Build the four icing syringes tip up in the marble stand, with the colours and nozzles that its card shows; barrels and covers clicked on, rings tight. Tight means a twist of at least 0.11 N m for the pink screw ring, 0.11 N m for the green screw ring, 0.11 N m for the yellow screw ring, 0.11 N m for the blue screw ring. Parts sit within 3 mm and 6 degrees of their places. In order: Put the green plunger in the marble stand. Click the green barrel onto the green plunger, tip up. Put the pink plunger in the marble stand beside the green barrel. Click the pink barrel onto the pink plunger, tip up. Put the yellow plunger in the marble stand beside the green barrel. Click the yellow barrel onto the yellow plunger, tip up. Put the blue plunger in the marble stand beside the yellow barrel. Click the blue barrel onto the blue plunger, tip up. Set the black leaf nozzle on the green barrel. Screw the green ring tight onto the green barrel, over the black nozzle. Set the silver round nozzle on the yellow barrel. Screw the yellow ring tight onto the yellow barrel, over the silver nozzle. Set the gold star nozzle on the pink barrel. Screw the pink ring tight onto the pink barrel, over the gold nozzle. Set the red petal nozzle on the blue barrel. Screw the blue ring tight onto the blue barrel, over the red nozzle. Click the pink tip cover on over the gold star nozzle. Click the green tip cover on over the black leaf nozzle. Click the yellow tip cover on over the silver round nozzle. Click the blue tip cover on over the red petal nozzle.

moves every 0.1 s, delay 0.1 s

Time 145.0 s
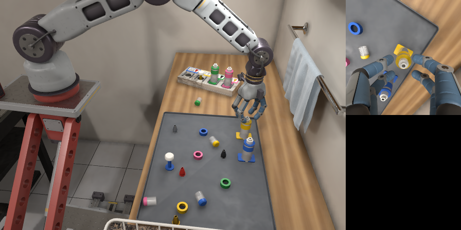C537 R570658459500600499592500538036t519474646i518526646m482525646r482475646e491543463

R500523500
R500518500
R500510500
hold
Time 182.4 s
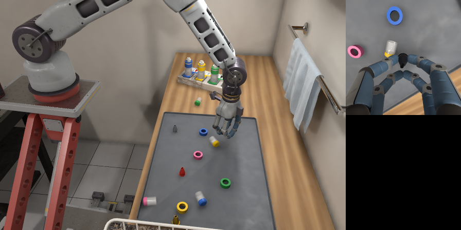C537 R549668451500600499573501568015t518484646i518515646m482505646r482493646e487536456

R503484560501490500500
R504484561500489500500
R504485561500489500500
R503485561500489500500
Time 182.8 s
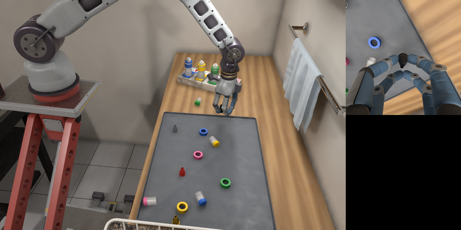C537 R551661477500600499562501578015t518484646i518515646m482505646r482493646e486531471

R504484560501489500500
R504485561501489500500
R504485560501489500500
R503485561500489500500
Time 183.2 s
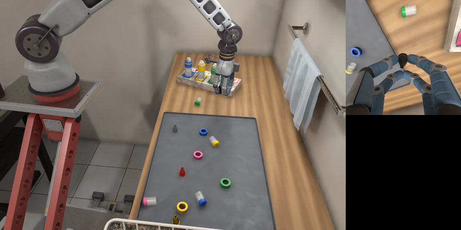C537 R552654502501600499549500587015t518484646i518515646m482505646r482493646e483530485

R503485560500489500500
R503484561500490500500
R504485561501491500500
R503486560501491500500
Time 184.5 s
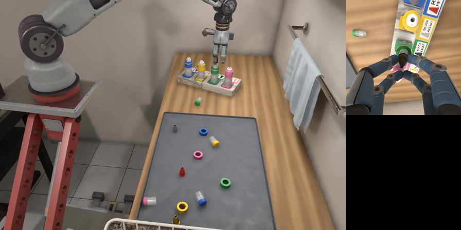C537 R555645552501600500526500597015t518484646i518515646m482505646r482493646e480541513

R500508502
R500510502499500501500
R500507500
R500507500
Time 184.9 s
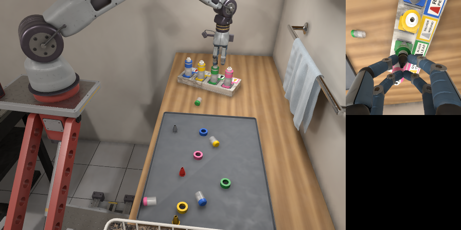C537 R555648552500600499526501597015t518484646i518515646m482505646r482493646e481543514

R500505500
R500503500
hold
hold
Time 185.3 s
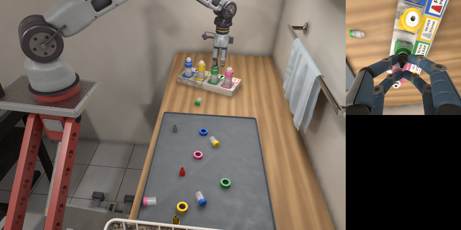C537 R555650552499600499526501597015t518484646i518515646m482505646r482493646e481545514

Rt500502500i500496499m500497499r500503499
Rt500499500i500500501m500499500r500501500
Ri500501500m500501500r500499500
hold
Rt500499499i500501499m500501499r500499499
Rt500499500i500501500m500501500r500499500
Rt500495500i500505500m500505500r500495500
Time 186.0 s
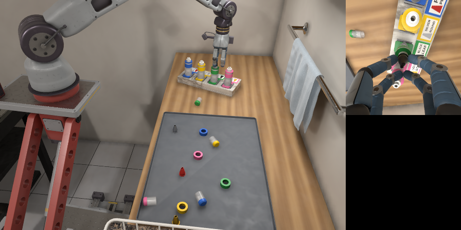C537 R555650552499600499526501597018t518482646i518517646m482507646r482491646e481545514

Rt500492500i500508500m500513500r500487500
R500495500t500489500i500511500m500519500r500483500
R500487500t500491501i500510501m500517501r500485501
R500471499r500490501
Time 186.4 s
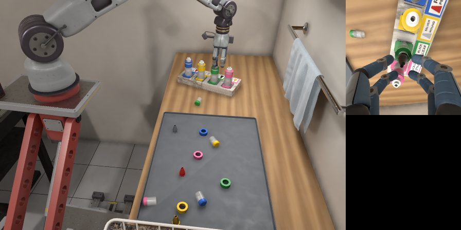C537 R555649552499600499526501597037t518473646i518525646m482521646r482478646e481544514

R500455497t500499500i500502500
R500448485t500501500
R499453469m500501500
R498472452t500501500m500501500
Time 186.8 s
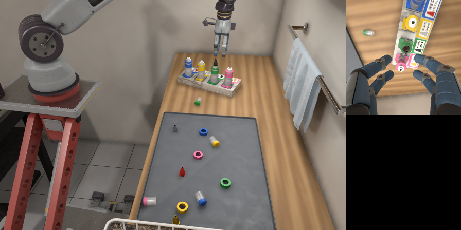C537 R555631548500600499526501597043t518470647i518529647m482528647r482472647e478535511

R497494442500501500500
R497513437
R496519437500501500500
R496522437500502500500
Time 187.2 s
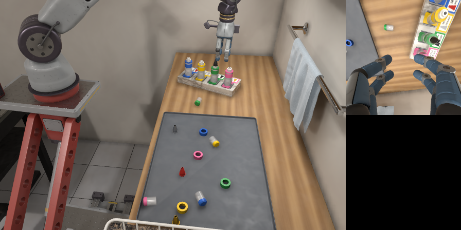C537 R553630524500600499527501596042t518471647i518529647m482529647r482471647e475523498

R496522437
R497522438499502500500
R497522438
R496522438500502500500
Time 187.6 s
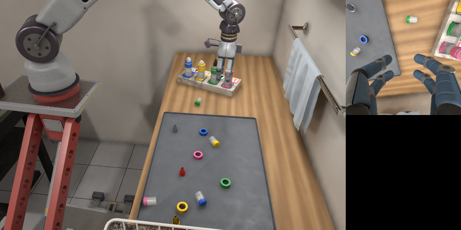C537 R552639498500600499530501596042t518471647i518529647m482529647r482471647e477521485

R496522437500502500500
R496522438500502500500
R496523438499502500500
R497522438
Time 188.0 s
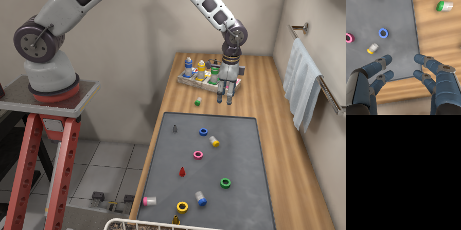C537 R551648472500600500532500595042t518471647i518529647m482529647r482471647e480523472

R497522438500502500500
R496522437500502500500
R496522437500502500500
R497522438
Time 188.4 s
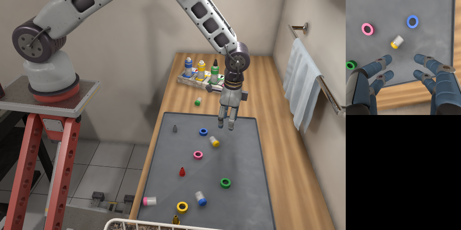C537 R549658446499600500534500594042t518471647i518529647m482529647r482471647e483528457

R496522438499502499500
R496523438
R496522438
R497521441500501500500
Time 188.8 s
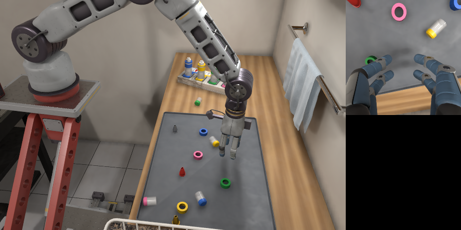C537 R548667420500600500536500593042t518471647i518529647m482529647r482471647e484536441

R497519446500502500500
R497515459
R498509473
R500504487
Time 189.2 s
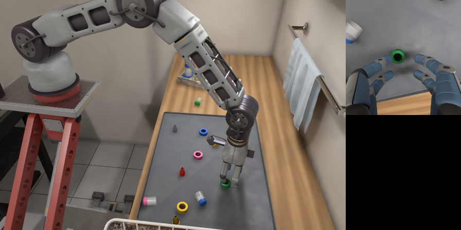C537 R547674400500600500538500593042t518471647i518529647m482529647r482471647e484547428

hold
hold
hold
hold
R500506500
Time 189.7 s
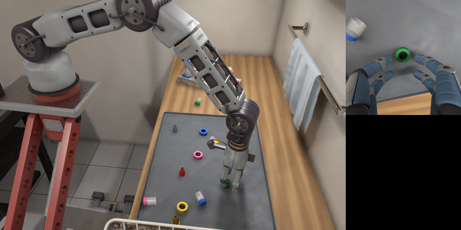C537 R547675398500600500538500593042t518471647i518529647m482529647r482471647e484548426

R499511500
R499514500
R500511500
R500508500
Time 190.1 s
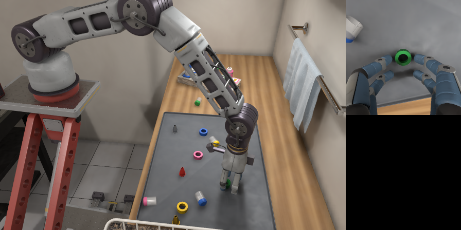C537 R547679398500600500538500593042t518471647i518529647m482529647r482471647e485551426

hold
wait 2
Rt500504500i500497500m500496500r500503500
Rt500505500i500495500m500495500r500505500
Rt500505500i500495500m500495500r500505500
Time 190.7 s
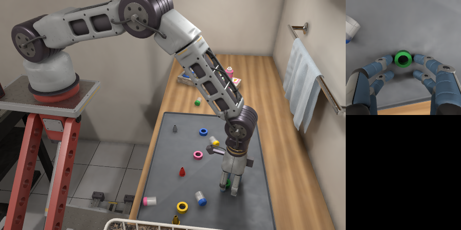C537 R547680398500600500538500593039t518473647i518528647m482527647r482473647e485552426

Rt500505500i500495500m500495500r500505500
Rt500505500i500495500m500495500r500505500
Rt500501500i500499500m500495500r500505500
Rm500495500r500505500
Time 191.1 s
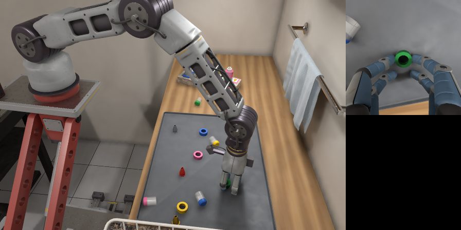C537 R547680398500600500538500593030t518478647i518524647m482521647r482479647e485552426

Rm500494500r500505500
Rm500494500r500505500
Rm500494500r500505500
Rm500494500r500505500
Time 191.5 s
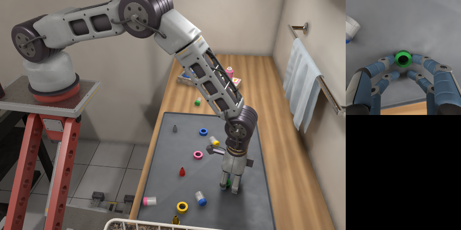C537 R547680398500600500538500593031t518477647i518524647m482515647r482484647e485552426

Rm500494500r500505500
Rm500494500r500505500
Rm500494500r500505500
Rr500505500
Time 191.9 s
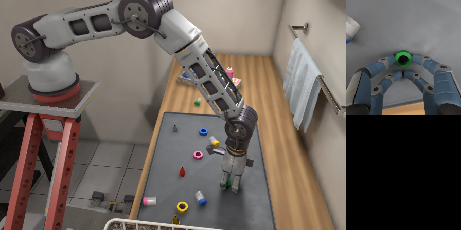C537 R547680398500600500538500593031t518477647i518524647m482508647r482490647e485552426

Rt500502500m500498500r500503500
Rt500507498i500490497m500491495r500508496
Rt500511496i500485495m500486492r500512493
Rt500508497i500488496m500489494r500510495
R500500500500501500500t500509497i500488496m500489495r500511495
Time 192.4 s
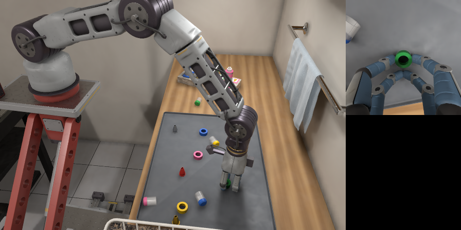C537 R547680398500600500538500593028t518479647i518523646m482504646r482493646e485552426

R500499501
R501495505500499500500
R501490513500497500500
R501485529500492500500
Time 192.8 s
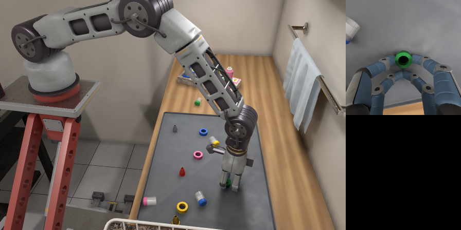C537 R547679398500600500538500592028t518479646i518523646m482504646r482493646e485551426

R501481545500486500500
R502479557500481500500
R502480562500478500500
R502481564500476500500
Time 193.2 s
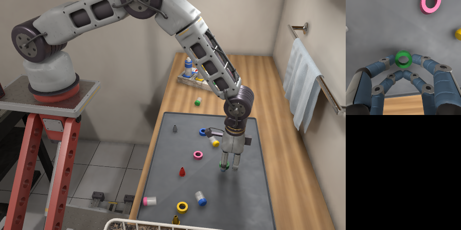C537 R547672415500600499521500598028t518479646i518523646m482504646r482493646e485542436

R501481564500474500500
R501482564500473500500
R501482565501471501500
R502481564501470501500
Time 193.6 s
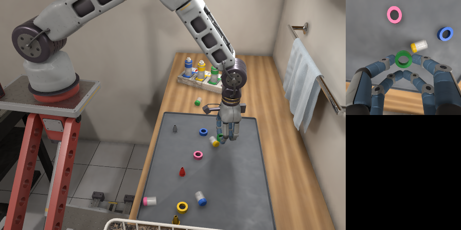C537 R547664442501600499484501599028t518479646i518523646m482504646r482493646e485532453

R502481564500469500500
R502482564500469500500
R502482564501469500500
R502481564501468500500
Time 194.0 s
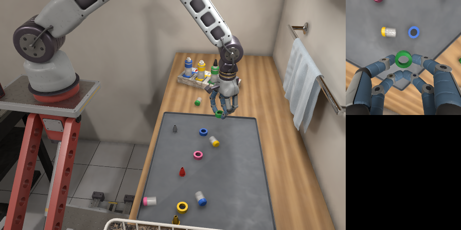C537 R548656469500600499443501582028t518479646i518523646m482504646r482493646e482526469

R501481564500468500500
R501481565500469501500
R502482564500470501500
R502482564501470500500
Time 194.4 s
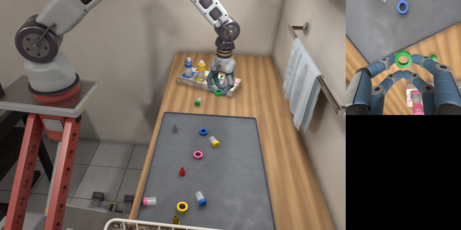C537 R548649496500600499412501548028t518479646i518523646m482504646r482493646e479523483

R501482564501471500500
R501481564501473500500
R502482564500474500500
R502483564500476500500
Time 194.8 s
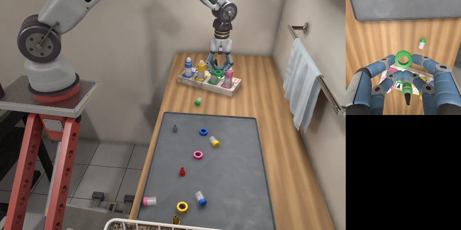C537 R549641522500600499400500508028t518479646i518522646m482504646r482493646e476524497

R501485564500478500500
R501494560501481500500
R501503552501486500500
R501511532501492500500t500509497i500486496m500488494r500512495
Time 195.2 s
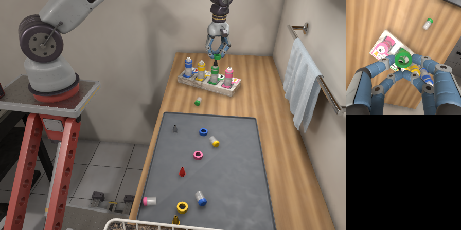C537 R549635549500600499403500476028t518479646i518522646m482504646r482493646e475530510

R500512514
R500509503t500510497i500485496m500487494r500513494
hold
hold
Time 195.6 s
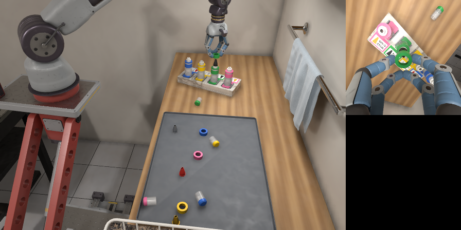C537 R549639557500600500405500469027t518479646i518522646m482504646r482493646e476536515

hold
R501505499
R501510498
R501515499
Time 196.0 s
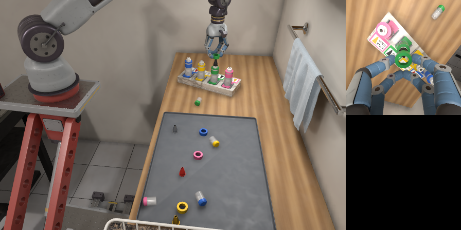C537 R550641557500600500405500469027t518479646i518522647m482504646r482493646e476536515

R500516500
R500517500
R500516500
R500514500
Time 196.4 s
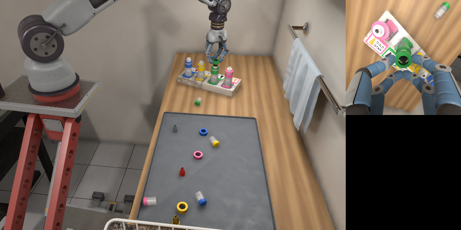C537 R550647557500600500405500469027t518479646i518522647m482504646r482493646e478540516

R500511500500503500500
R503506500500519500500
R506502501500538500500
R508501499500552500500
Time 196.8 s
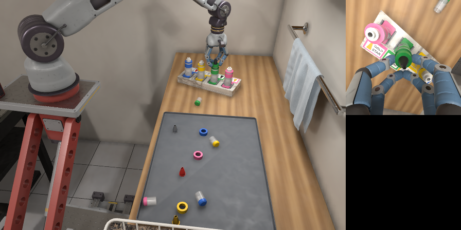C537 R550651557500600500401500487027t518479646i518522647m482504646r482493646e479543516

R508501498500558500500t500511496i500483494m500485492r500515493
R508501496500560501500t500513496i500480493m500482491r500517492
R507501494500560501500t500515495i500478492m500480489r500519490
R506500493500560500500t500516494i500476491m500478488r500521489
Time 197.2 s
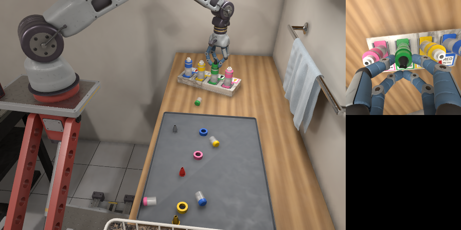C537 R554651556500600500423500564027t518480646i518522646m482504646r482493646e480545516

R505500492499560500500i500475490r500522488
R503500491500560500500
R501501491500561500500
R499500491500561500500
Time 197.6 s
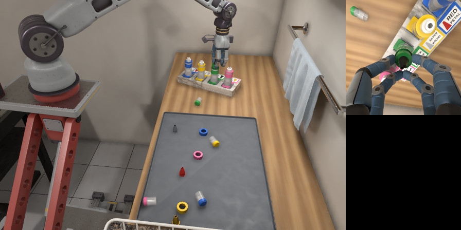C537 R555651553500600500499500600026t518480646i518522646m482504646r482493646e481546514

R497501491500560501500
R495500492500560500500
R494500493500561500500
R492500495500561500500
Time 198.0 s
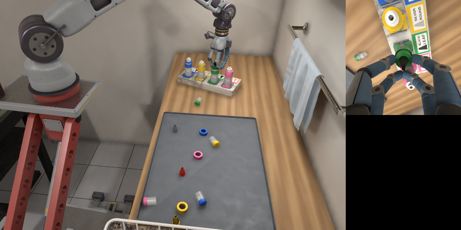C537 R553651550500600500576500565026t518480646i518522646m482504646r482493646e481543512

R491501497500560501500
R491501499500560501500
R491500501500561501500
R491500503499561500500
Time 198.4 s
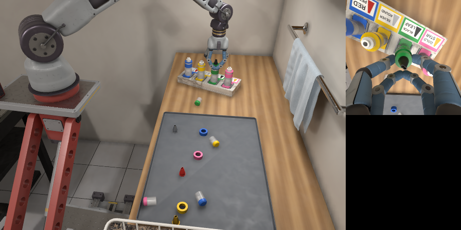C537 R550651549500600501599500484026t519480646i518522646m482504646r482493646e480539512

R492501504499560500500
R493501506500560500500
R495500507500561501500
R497500508500561501500
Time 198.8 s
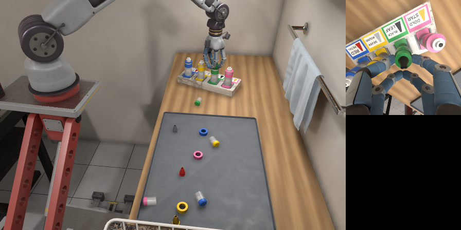C537 R547651551501600500552500415026t518480646i518522646m482504646r482493646e478537513

R499501509500560500500
R500501509500560500500
R502501509500560501500
R504501507500554501500
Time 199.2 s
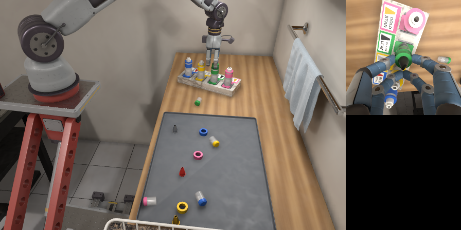C537 R547651555501600500469500405026t518480646i518522646m482504646r482493646e477538515

R504501505500545500500
R502500503500527500500
R501500501500511500500
hold
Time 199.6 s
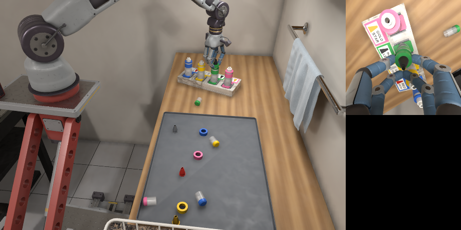C537 R548651556500600500425500434026t518479647i518522646m482504646r482493646e478541516

hold
Rt500512496i500482494m500483491r500517492
Rt500504499i500494499m500494498r500506498
Rt500499500i500501500m500501500r500499500
R500500500
R500499500
R500499500500497500500t500499500i500500499m500500499r500500499
R499499498500481500500t500497500i500502500m500502500r500498500
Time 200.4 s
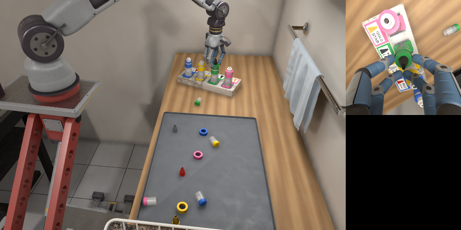C537 R548651556500600500425500434031t518477647i518524647m482506646r482491646e478540516

R499500495500462500500t500493500i500507500m500508500r500492500
R500500493500448500500i500507500m500513500r500487500
R502500493500442500500i500505500m500515500r500486500
R503499494500440500500t500500499i500501500m500513500
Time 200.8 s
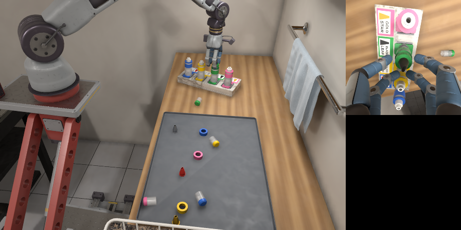C537 R548651554500600500472500404043t518471647i518530646m482515646r482483646e478540515

R504500495500440500500t500502499i500498500
R504500497500439499500t500503500i500497500
R503500498501439499500t500503500i500497500r500499500
R502499498501439500500i500497500
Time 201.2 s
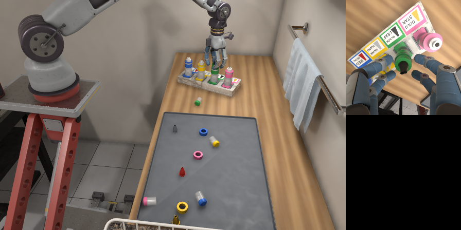C537 R550651553501600500555500417040t518473646i518529646m482525646r482475646e479540514

R502500498500440500500t500501500
R502500499500440500500i500498500
R503500499500439500500
R503500500500439500500
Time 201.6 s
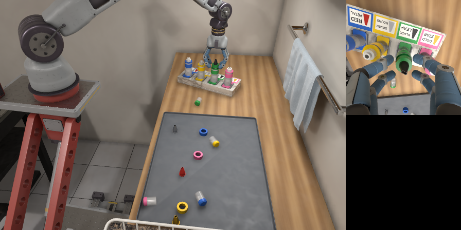C537 R550651552500600501599500488036t518474646i518526646m482525646r482475646e479540513

R503501501500439499500
R502501501500439499500
R502500501500439500500
R502500502500440500500
